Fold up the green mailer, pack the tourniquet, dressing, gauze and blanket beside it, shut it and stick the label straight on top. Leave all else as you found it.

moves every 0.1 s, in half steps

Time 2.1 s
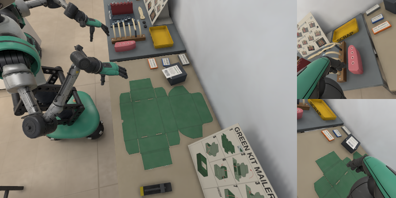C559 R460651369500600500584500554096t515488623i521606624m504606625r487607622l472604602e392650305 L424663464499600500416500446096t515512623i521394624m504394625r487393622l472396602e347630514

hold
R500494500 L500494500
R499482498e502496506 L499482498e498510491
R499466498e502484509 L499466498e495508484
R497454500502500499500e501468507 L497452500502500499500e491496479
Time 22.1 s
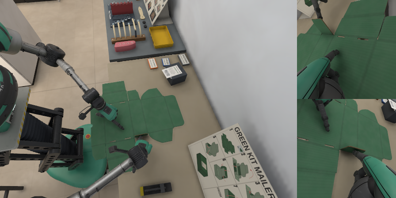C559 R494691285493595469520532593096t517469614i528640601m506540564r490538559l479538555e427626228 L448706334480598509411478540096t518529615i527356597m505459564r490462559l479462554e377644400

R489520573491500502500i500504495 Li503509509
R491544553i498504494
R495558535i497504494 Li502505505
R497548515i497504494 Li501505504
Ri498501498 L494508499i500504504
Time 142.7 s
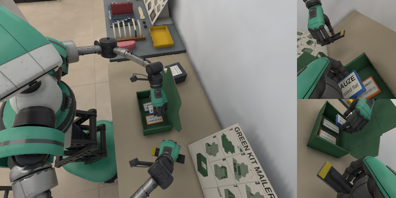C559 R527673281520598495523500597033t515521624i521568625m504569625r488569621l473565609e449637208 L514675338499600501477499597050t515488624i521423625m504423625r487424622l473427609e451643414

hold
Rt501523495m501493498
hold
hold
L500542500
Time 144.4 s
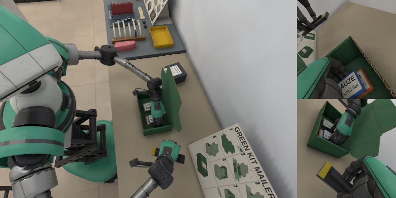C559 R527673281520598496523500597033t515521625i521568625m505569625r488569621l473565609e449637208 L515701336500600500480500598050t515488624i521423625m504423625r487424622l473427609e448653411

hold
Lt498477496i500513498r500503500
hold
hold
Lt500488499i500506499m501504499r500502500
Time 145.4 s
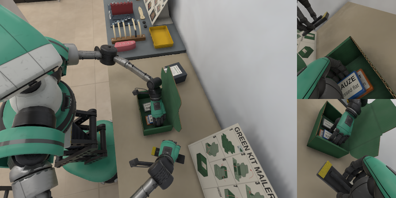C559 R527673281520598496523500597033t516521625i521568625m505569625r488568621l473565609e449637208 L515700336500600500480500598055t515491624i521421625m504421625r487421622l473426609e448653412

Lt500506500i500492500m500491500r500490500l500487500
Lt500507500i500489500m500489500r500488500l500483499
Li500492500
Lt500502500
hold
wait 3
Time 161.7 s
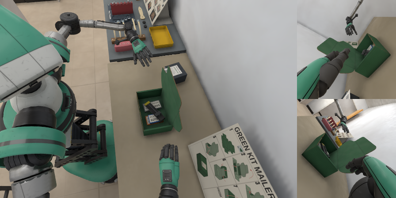C559 R528671276531581551482453586088t515496624i521599626m504598626r488599621l472599605e442646207 L499672417548581467482547587029t562401577i526360600m504354610r482355598l460377585e393632451

Lt479584545i496527520m500533513r504527519l508512513
Lt441584529i497519512m500531508r504530517l509514513
Lt451554511i498514506l507509507
Lt469527498m500506500r501511504
Lt487509497l502503502
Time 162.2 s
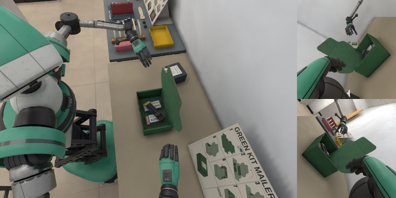C559 R528671276531581551482453586088t515496624i521599626m504598626r488599621l472599605e442646207 L499672417548581467482547587096t522508624i521393623m504393626r487390621l471393600e393632451

Ll501501501
hold
Lr500501500l501502501
Ll501503502
Ll500501501
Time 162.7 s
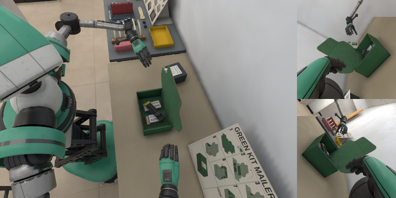C559 R528671276531581551482453586088t515496624i521599626m504598626r488599621l472599605e442646207 L499672417548581467482547587096t515512623i521394624m504393625r487393621l472396602e393632451

hold
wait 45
Lt502499501i500501501
Lt523485503i501493498m500495499r500498500
Lt551456495i503477488m500483496r499490497l499498499
Lt557428475i505469479m500471490r498482493l495492494
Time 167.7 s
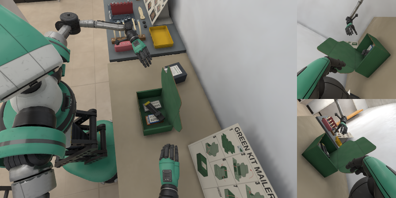C559 R528671276531581551482453586088t515496624i521599626m504598626r488599621l472599605e442646207 L499672417548581467482547587095t542495625i522385620m504386624r487390621l471395602e393632451

Lt528414457i505472477m500464481r496471483l491485487
Lt491427458i503485486m500473483r496473480l491486487
Lm500486488r497484486
Lt486485491i500496495m500495495r499494493
Lt490495498r500498497l498497497
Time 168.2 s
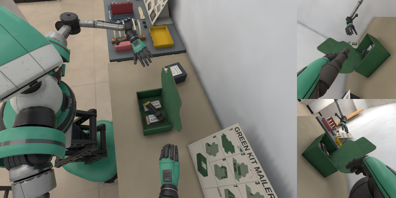C559 R528671276531581551482453586088t515496624i521599626m504598626r488599621l472599605e442646207 L499672417548581467482547587030t561399575i526361602m504348603r482357599l462380589e393632451

L496496498500496503500l499500499
L487484487500486510500t496498500r500499499l499500499
L476470476501474517500t499499500l499498497
L471462467501468520500
L471460464499468518500l500498498
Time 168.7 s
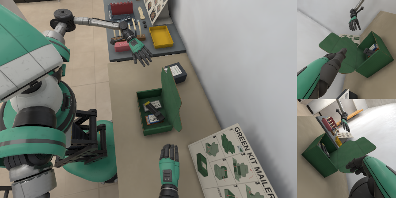C559 R528671276531581551482453586088t515496624i521599626m504598626r488599621l472599605e442646207 L495667414544586474464543583027t555396575i526361602m504347602r483355597l460378586e386626451

L474460462499468518500
L477460459498468520500
L479458455497468518500
L481456451495468517500
L483458447497468518500
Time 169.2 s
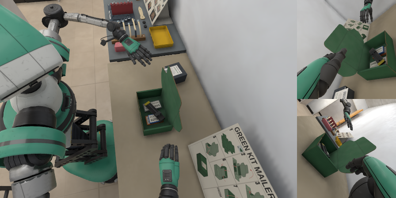C559 R528671276531581551482453586088t515496624i521599626m504598626r488599621l472599605e442646207 L490658404537592484438537570027t555396575i526361602m504347602r483355597l460377585e378621451

L486458444494466518500
L491458441493466516500
L494458435491466515500
L499460429490466513500
L507462423489464509500
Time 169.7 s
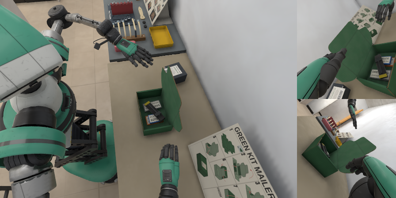C559 R528671276531581550482453586088t515496624i521599626m504598626r488599621l472599605e442646207 L487647387527596489415529543027t555396575i526361602m504347602r482355597l460377585e385623451

L519466418490464500500
L530468416493464495500
L542474418497464493500
L551478420498464488500e656524441
L560482421502464486500e647512430
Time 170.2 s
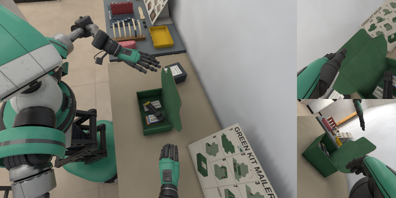C559 R528671276531581550482453586088t515496624i521599626m504598626r488599621l472599605e442646207 L494640369532594492407533516027t555396575i526361602m504347602r482355597l460377585e419633445

L566486426503464485500
R500500500 L576496431504464486500
L584506442504466486500
L593524459504472489500
L586534477504478492500
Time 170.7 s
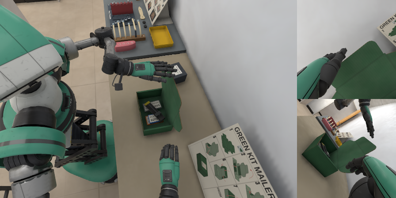C559 R528671276531581550482453586088t515496624i521599626m504598626r488599621l472599605e442646207 L513638352544590505411544488027t555396575i526361602m504347602r483355597l460377585e447634423

L554528490
L516518497e503500495
L487526500
L473536499
L462534495500500500500
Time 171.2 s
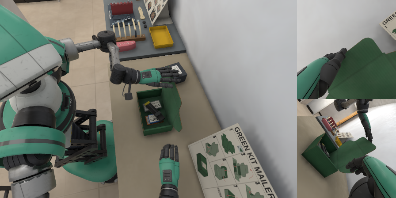C559 R528671276531581551482453586088t515496624i521599626m504598626r488599621l472599605e442646207 L520645350546588510413547483028t555396575i526360601m504347602r483355597l460377585e449636419

L455524492i501497497
L451524491i501498498
L451526491i501499498
L451530491e498508501
L457530491i501500499
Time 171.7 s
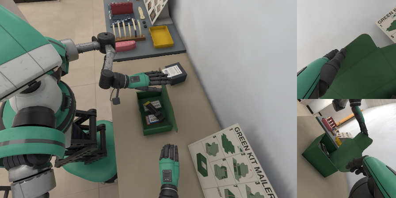C559 R528671276531581551482453586088t515496624i521599626m504598626r488599621l472599605e442646207 L509649348548587510414549482031t555396575i527354594m504346601r482354596l460377585e448639421

L475524494i500503503
Li500502502
Li500504505m500503503
Li500505505r500503504
L504516502i500505506m501503504l500501500
L504526502m501503504r500504505
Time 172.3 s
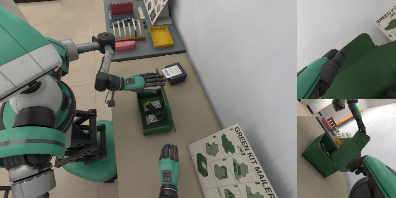C559 R528671276531580551482453586088t515496624i521599626m504598626r488599621l472599605e442646207 L504651347549587510415550482031t555396575i527355594m504346600r482352594l460377585e448640420

L504538502r500505506
L504548502r500506507l500499500
L503552500i501505506m500504505r500506507l500499499
L494548499i501503504r500506507l500500501
L489540499i501503504
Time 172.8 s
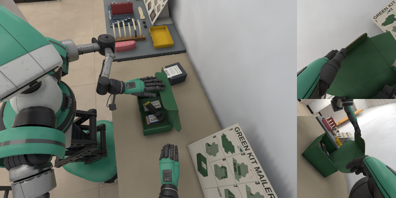C559 R528671276531581551482453586088t515496624i521599626m504598626r488599621l472599605e442646207 L503659347548587510415549482028t555396575i527358598m505348604r482356599l460377584e446644421

L492526499r500503503
Lm500501501l501502502
Li500502502r500502502l501503503
Ll500502501
Li500501501m500501500r500501501l500499499
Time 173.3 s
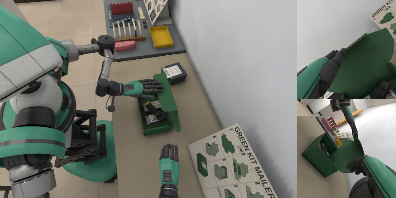C559 R528671276531580551482453586088t515496624i521599626m504598626r488599621l472599605e442646207 L502662346548587510414549483027t555396575i527358599m505349605r482357600l460379587e446645421

L501506502m500500499r500500501l500498497
L497512500i499500500m500498498r501500500
L489530499m500498498
L486546498i499500501e490514503
L494556499r501500500l500500501e488514504
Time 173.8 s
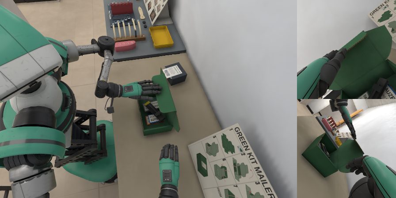C559 R528671276531580551482453586088t515496624i521599626m504598626r488599621l472599605e442646207 L500666346547587510414548483029t555396575i527357598m505346602r483356599l460377584e445647421

L507556502r500500499e490514503
L523550507i500499498
L529538507i501498497m500502503r500499499
L521522506i501498498m500503504r500499498
L495508504498502510500m500504505r500499498
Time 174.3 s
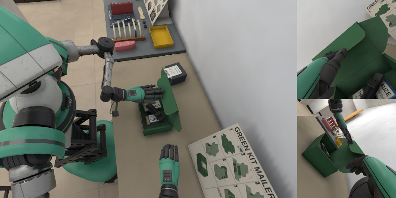C559 R528671276531581551482453586088t515496624i521599626m504598626r488599621l472599605e442646207 L504675347548587510414549483032t555396575i527357598m504342596r483356599l460377585e443649422

L459496507496510521500r499499498
L434488517495516532500i500499498m500506507
L431482530496522534500i500500499m500506507r499498496e457472558
L446480541498526532500i500501501m500506507r500497496e444460568
L463478556500530528500m499505506
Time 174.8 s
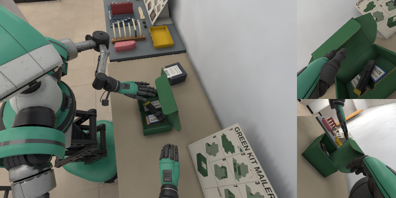C559 R528671276531580551482453586088t515496624i521599626m504598626r488599621l472599605e442646207 L490672352529596502404529495029t555396575i527356596m505348604r482358601l460377585e435644432

L475476564500534523500m500500501
L481474572502536519500m500497497
L486472575503536516500
L488474581501536514500m500498497
L492476586500538510500m500499499
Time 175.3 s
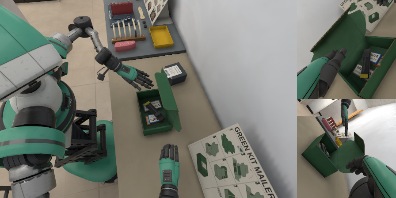C559 R528671276531580551482453586088t515496624i521599626m504598626r488599621l472599605e442646207 L485666367514599498403514522029t555396575i527357597m504347603r483358601l460377585e410633448

L499478591499538506500
L515474588496538501500
L536468576491536495500
L552462561488536492500
L555460546490534488500m500500499
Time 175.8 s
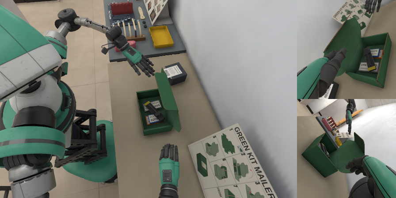C559 R528671276531580551482453586088t515496624i521599626m504598626r488599621l472599605e442646207 L488659387511599491416514552030t555396575i527357597m504346602r483358601l460377585e394627451

L542466536493534485500
L520480535496534483500m500500499
L501498540498532478500
L494512543500530474500
L494524546499528473500
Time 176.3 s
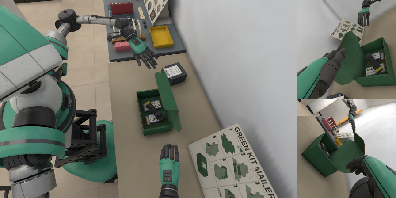C559 R528671276531581551482453586088t515496624i521599626m504598626r488599621l472599605e442646207 L495654397522596481438528573029t555396575i527357597m504347601r483358601l460377585e393627451

L498532548499526473500
L501540548497526471500m500500501
L505548550499524470500
L510554554499524470500
L517560556499526470500
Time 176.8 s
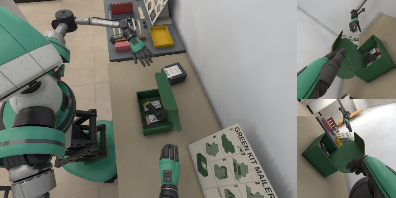C559 R528671276531580551482453586088t515496624i521599626m504598626r488599621l472599605e442646207 L496665411541587472468543584030t555396575i527357597m504346602r483358601l460377585e389629451

L519554549498522476500e529524497
L513534528499512486500
hold
hold
hold
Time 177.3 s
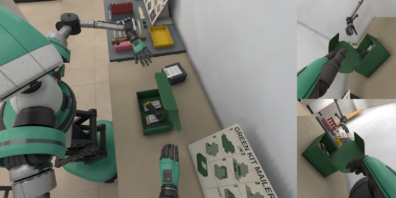C559 R528671276531581551482453586088t515496624i521599626m504598626r488599621l472599605e442646207 L499672417548581466482547586029t555396575i527357597m504347602r483358601l460377585e393632451

hold
hold
R500500500
L498500501
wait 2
L500500500
hold
Lt507505502i499503504m500501501
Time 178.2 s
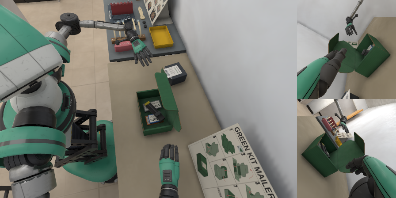C559 R528671276531581551482453586088t515496624i521599626m504598626r488599621l472599605e442646207 L499672417548581466482547586030t555396575i527357597m504347602r483358601l460377585e393632451

Lt522527516i497512512m500508507r500501500l500501501
Lt518556535i495526522m500522517r502509508l503505505
Lt488581544i496528519m500536519r504524516l506507508
Lt442589533m500535514r504528515l509512512
Lt448556515i499513506m499522506r502522509l508515512
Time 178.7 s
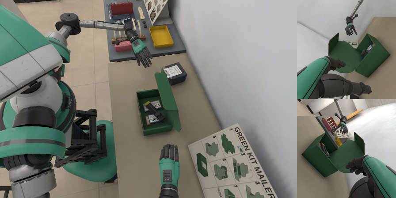C559 R528671276531581551482453586088t515496624i521599626m504598626r488599621l472599605e442646207 L499672417548581466482547586079t553481624i522390622m505384624r487382619l467385594e393632451

Lt464532500m499510502r501511503l505510508
Ll502505503
R501500502 L503500500t493500500i500502501m500503500r500503500l501501501
R530500515 L535500495t497495501i500505501m500506500r500505500l501503502
R564500535 L575498491r500505500
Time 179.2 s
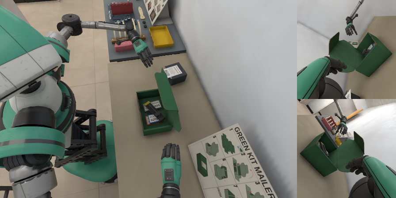C559 R532671277531580551482453586088t515496624i521599626m504598626r488599621l472599605e444648208 L503672417548581466482547586093t515506625i521399626m504397626r487397621l472398603e395633451

R586500559 L602500480i500504500m500504500r500505500
R584500569 L603502471i500501500m500499500r500504500l500503501
R554498551 L570500475t500493501i500504501m500501500l500502501
R519496523 L528496487t500499500i500501500m500503500r500501500
R492496509e496496495 L497496487t500496501i500503501m500502500
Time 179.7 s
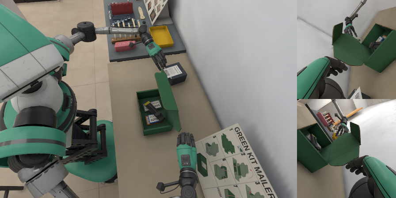C559 R546671289530581551482453586088t515496624i521599626m504598626r488599621l472599605e460654223 L521673412547581466482547586085t515501625i521403626m504400626r488401621l472401605e414640445

R481498515e487496487 L488496479t500503499i500498499l500498499
R478500520 L487500472m500501499l500501500
R478502520 L487502472l500501500
R475500517 L483500473m500501500
R470498517 L479498474l501502501
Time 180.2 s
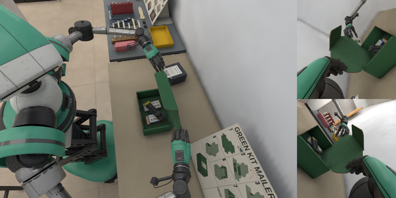C559 R540671293531581550482453586086t515496624i521599626m504593626r488599621l472599605e456654220 L517672406548581467481547586086t515504624i521401625m503406625r488401621l472401605e410640447

R467498514 L475500472m501495500
R466500509m500505499 L474500477m501495500
R460504511m500501499r501505500 L467502472r501496500
R453504518r501507499 L464504465m500501500r501493499l500499500
R449504526m500499500r501509499 L464504455m500501500r502491499
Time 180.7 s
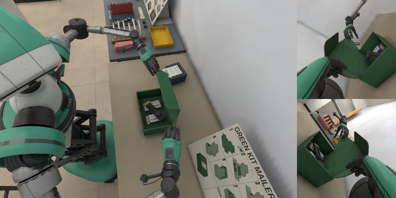C559 R530671296532580551483452586088t515496624i521599626m504599625r487595622l472599605e450653214 L509672400549580466481548586088t515504624i521401625m504401625r487406622l473402606e403638449

R454504532r501509499 L468504451r502490498l500498499e484486505
R461504534r501507499 L477502449r501492499
R465502539 L484502449r501493499
R471502544m499499501r501505499 L491500448m499501500l499498499
R479500548r501505499e509500505 L498498450
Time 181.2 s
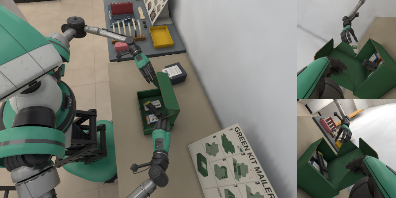C559 R521671306531580551482453586090t515496624i521599626m505601625r487600622l472599605e446652212 L505672387548581467481547586089t515504624i521401625m505399625r488401622l473404606e401636450

R489498550m499497500 L508498450m499503500
R496498549m499496500 L518498452m499504500
R500500536500500500500m499495500r501504499 L515498467
R503500513m500499500 L507500489m500500501r500496499
R503498469m500501500 L491500530m500499500r500497499
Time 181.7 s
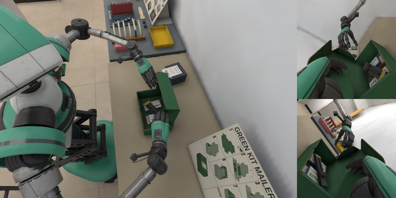C559 R521671313531581550482453586088t515496624i521599626m504597625r488601621l472599605e450654215 L507672380548581466482547586088t515504624i521401625m504402626r488398621l473404606e405638448

R508498424 L478498572r500498499
R515500398r500500499 L474500601r500500499e453476512
R521500396r499499500 L479500604r499501500
R518500427r499498501 L489500576r499503501
R509500467r499497501 L495502535
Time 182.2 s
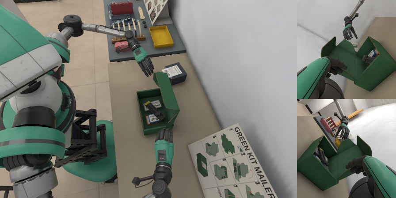C559 R524671293531580551482452586088t515496624i521599626m504598625r488601621l472599605e444649209 L502672400548581466482547586088t515504624i521401625m504402625r487399621l473403606e397634450

Lr500503501
hold
L500498500
R502492499497510505500 L500492503502490506500
R503484497493524511500e491460479 L501484504504476512500
R504478499490534513500 L501478504505466516500
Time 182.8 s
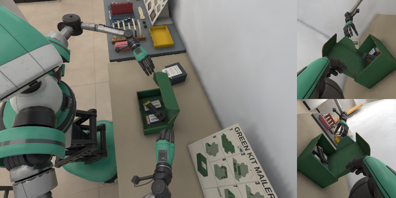C559 R525670292532583546491454588088t515496624i521599626m504598625r487599621l472599605e443646207 L503671401547583471473545585088t515504624i521401625m504402625r487401622l472403606e395633451

R504476502488536514500 L503476503504464517500
R508474504488534514500 L507474502504466517500
R512474506490534513500 L513474500504466517500
R516472507490534513500 L517470499504466517500
R522468511490534513500 L524468498504464515500
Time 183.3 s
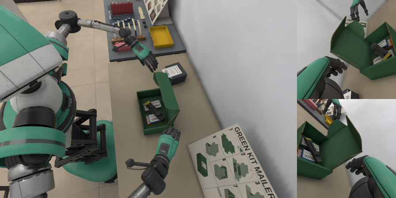C559 R527664292532591527523464590088t515496624i521599626m504598625r487599621l472599605e443638205 L505665402540591488442535574088t515504624i521401625m504402625r487401622l472403606e394629451

R538460515490532513500 L540460501504466515500
R556456522492528512500 L558454502503472513500
R564458541495518507500 L574458489502482509500e583500485
R558468566 L579466464
R532480585500502500500 L564478436
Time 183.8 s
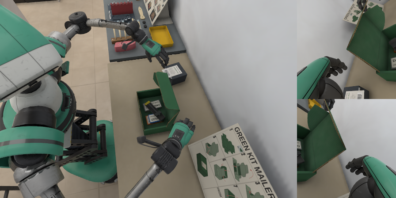C559 R540654301529594516543472586088t515496624i521599626m504598625r487599621l472599605e460643218 L520655400533595498426527561088t515504624i521401625m504402625r487401622l472403606e411629448

R504490592 L542490418
R482496592 L520496407
R469498589 L509498406
R467498570500506500500 L497500423500492500500
R469500548500514500500 L490500444500484500500e521494491
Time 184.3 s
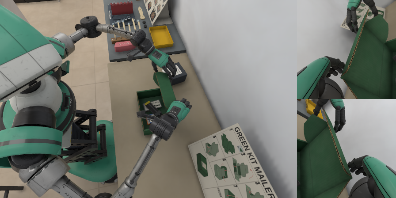C559 R538653321529594516543473586088t515496624i521599626m504598625r487599621l472599605e469646230 L526654380533595498426527561088t515504624i521401625m504402625r487401622l472403606e425630442

R475500536500520500500 L490498456500480500500e518492491
R479500535500520500500 L495498458500480500500
R487496526502514499500 L499498470499486498500
R492502512 L497502487
R482508499509494498500t502501501 L483508495493508495500
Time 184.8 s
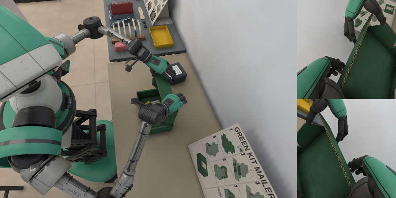C559 R533653329531594512555472579089t514495624i521599626m504598625r487599622l472599605e471647234 L524654371533594503418527550089t514505624i521401625m504402625r487401622l472403606e429630440

R467514494519482498500 L467514494484518493500
R457522488524474498500 L455522492478526489500
R457524488526472500500t501501500i500501500l500499500 L455526492476528489500t501499501i500501501
R462530487527474501500t500505501i500498500m500499500r500495500l501496502e449506446 L458532495474528490500
R464536488528474503500t500509502i500495501m500498500 L462536497472526491500i500502501
